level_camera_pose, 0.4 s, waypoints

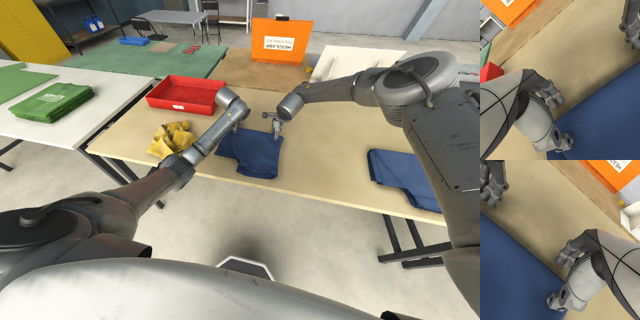R 178 560 608, -1 100 -9, 13 9 99, 55, tips 13 15 134, 25 86 135, 7 87 135, -11 87 131. L -10 563 658, -2 100 -8, -29 -9 -95, 56, tips 13 -15 134, 25 -86 135, 6 -87 135, -11 -88 131. Base. Head 13 52. Camera 588, 0 79 62, 100 0 0
R544640402499600491513509599055t500500500i500500500m500500500r500500500 L497641415498600492471491405056t500500500i500500500m500500500r500500500 B500500500 E500500

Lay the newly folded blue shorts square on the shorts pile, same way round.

R544641402499600491513509599055 L497642414498600492471491405055m500501500 E499500
